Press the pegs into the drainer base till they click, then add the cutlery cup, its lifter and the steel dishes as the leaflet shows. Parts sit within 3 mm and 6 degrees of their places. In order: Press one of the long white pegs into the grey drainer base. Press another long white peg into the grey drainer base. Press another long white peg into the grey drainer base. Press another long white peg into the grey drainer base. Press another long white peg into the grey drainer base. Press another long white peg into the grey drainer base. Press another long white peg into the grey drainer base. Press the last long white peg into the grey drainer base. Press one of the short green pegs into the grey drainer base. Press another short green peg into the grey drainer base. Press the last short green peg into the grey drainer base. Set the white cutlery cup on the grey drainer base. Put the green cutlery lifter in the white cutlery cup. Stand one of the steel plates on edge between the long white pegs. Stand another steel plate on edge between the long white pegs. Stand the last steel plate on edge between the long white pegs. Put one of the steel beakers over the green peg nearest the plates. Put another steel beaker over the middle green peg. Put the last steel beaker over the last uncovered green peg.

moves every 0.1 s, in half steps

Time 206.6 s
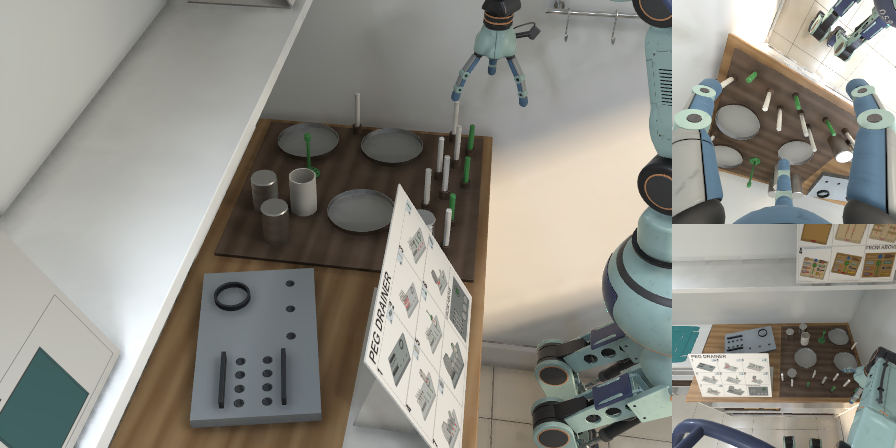C540 R576731640500600499482499402142t500418647i571541647m429541647e636649580

hold
B500501500
B501504500
B501508500
B502512500
B502516500
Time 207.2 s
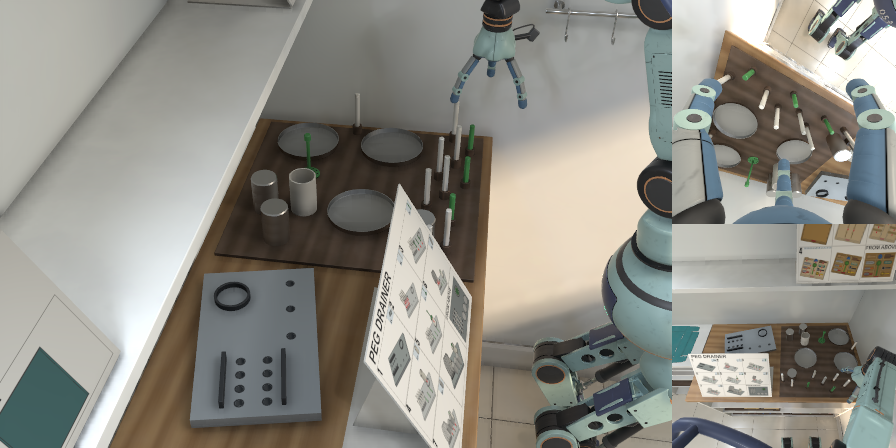C540 R575731637500600499482499402142t500418647i571541647m429541647e635649577

B503519501
B503522501
B504525501
B504528500
B504530500
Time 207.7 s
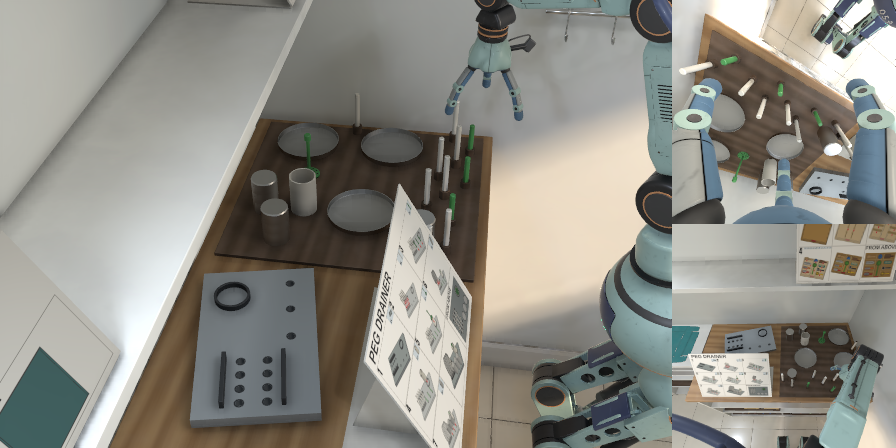C540 R571731624500600499482499402142t500418647i571541647m429541647e631649565

B505533501
B505534501
B505535501
B505537501
B506538501
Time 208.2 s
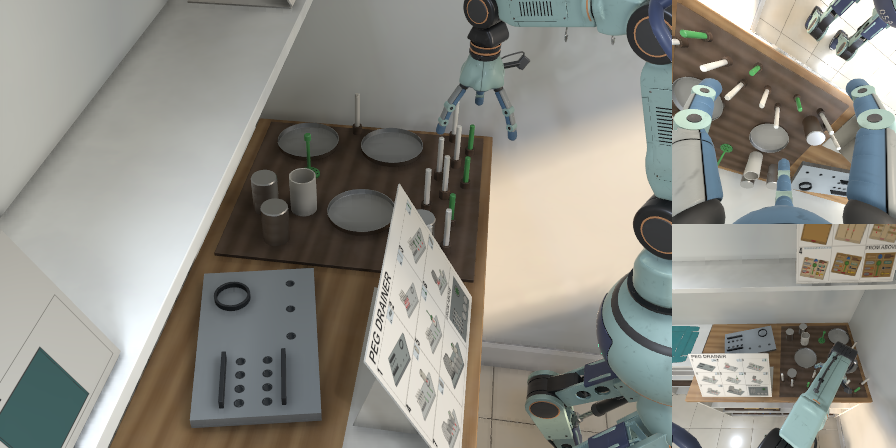C540 R565731606500600499482499402142t500418647i571541647m429541647e624649546

B506538501
B506538501
B505537501
B505537501
B505535500
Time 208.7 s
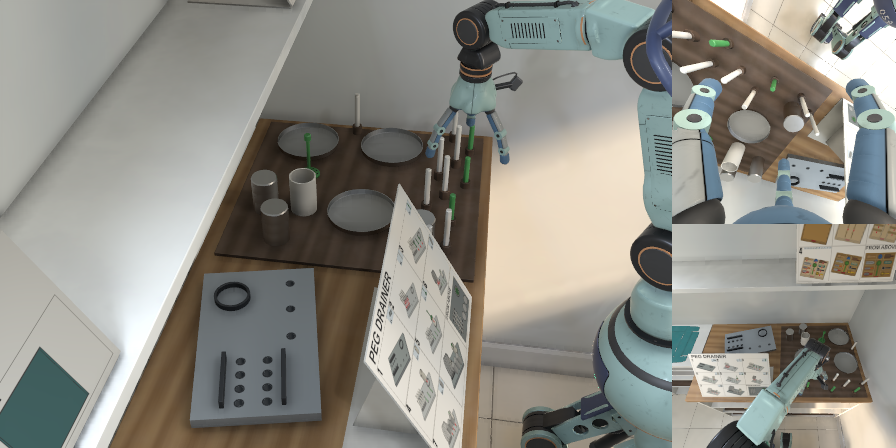C540 R558731585500600499483499402142t500418647i571541647m429541647e618649526

B505533500
B504530501
B504529501
B504526501
B504523500
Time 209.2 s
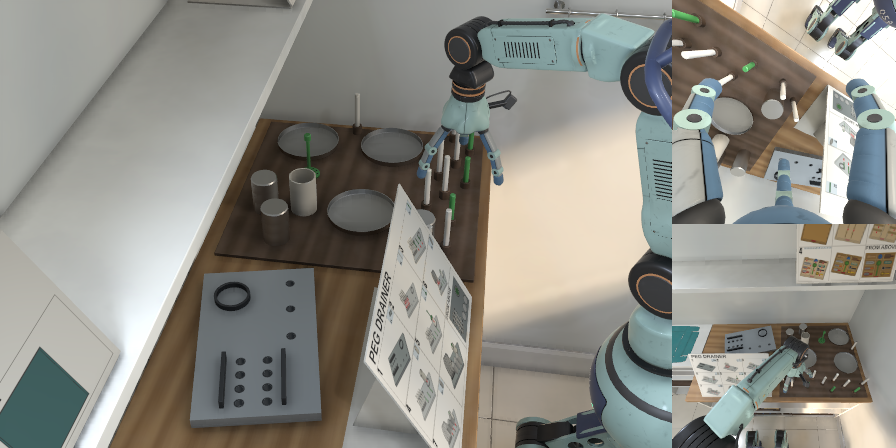C540 R552731569500600499483499401142t500418647i571541647m429541647e613649510

B503520500
B502517500
B502513501
B501509501
B501505500
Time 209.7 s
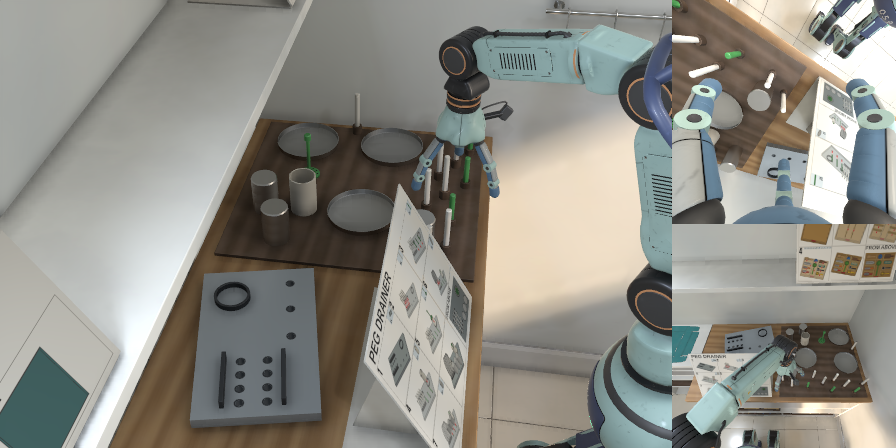C540 R549731561500600499483499401142t500418647i571541647m429541647e610649502

hold
hold
hold
hold
R500502500e498492501
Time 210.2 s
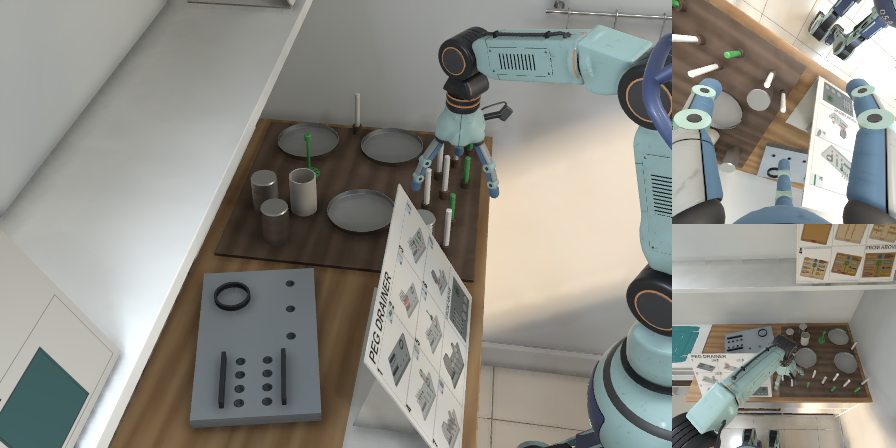C540 R549731561500600499483499401142t500418647i571541647m429541647e610649502

R500502500e497484504
Re495476504
R500502500e495472504
Re495468507
Re493464508
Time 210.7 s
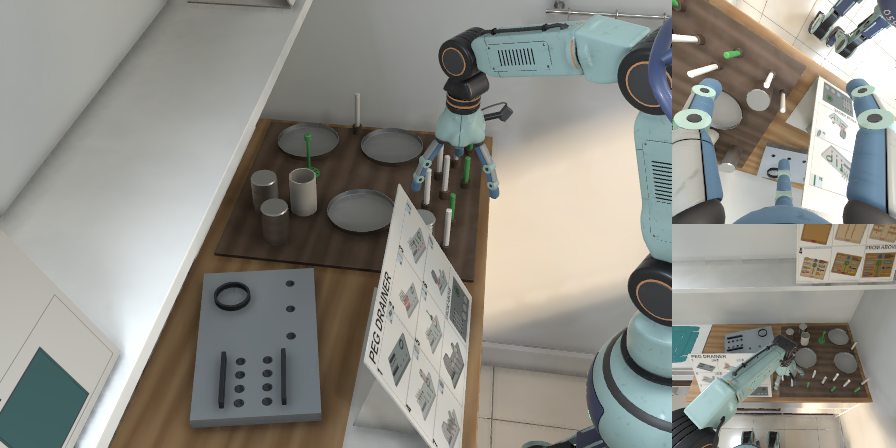C540 R549731561500600499483499401142t500418647i571541647m429541647e608643503

R500502500e491460509
Re490458511
Re488458512
Re488460512
Re488460512
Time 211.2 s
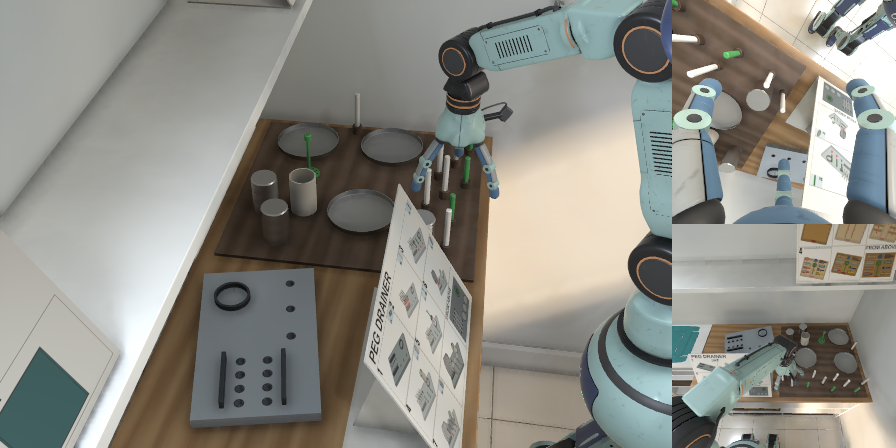C540 R549731561500600499483499401142t500418647i571541647m429541647e605632506

R500500500e490466511
Re492470511
R500498500e493478508
Re495486504
hold
